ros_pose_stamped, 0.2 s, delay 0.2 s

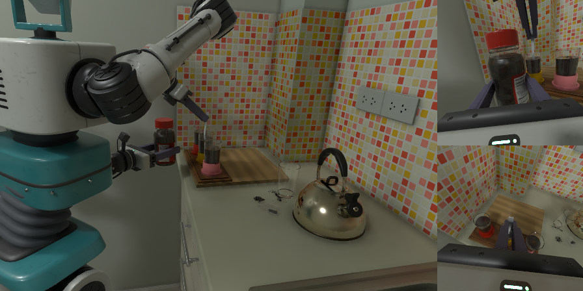R 539 -123 203, 64 -39 -67, -52 -85 0, 9. L 467 -21 87, 99 -16 0, -16 -99 0, 74. Base. Camera -332 -654 437, 84 45 -32, 48 -87 5
right_pose: {position: {x: 0.5390, y: -0.1226, z: 0.2033}, orientation: {x: 0.879, y: -0.246, z: 0.393, w: 0.112}}
right_gripper: {position: 0.0087}
left_pose: {position: {x: 0.4665, y: -0.0207, z: 0.0871}, orientation: {x: 0.705, y: -0.058, z: 0.705, w: 0.057}}
left_gripper: {position: 0.0740}
base: {forward: 0.0000, left: 0.0000, turn_left: 0.000}

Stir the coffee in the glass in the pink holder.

right_pose: {position: {x: 0.5455, y: -0.1231, z: 0.1975}, orientation: {x: 0.879, y: -0.247, z: 0.392, w: 0.112}}
right_gripper: {position: 0.0000}
left_pose: {position: {x: 0.4666, y: -0.0207, z: 0.0877}, orientation: {x: 0.705, y: -0.058, z: 0.704, w: 0.058}}
left_gripper: {position: 0.0642}
base: {forward: 0.0003, left: 0.0000, turn_left: 0.000}
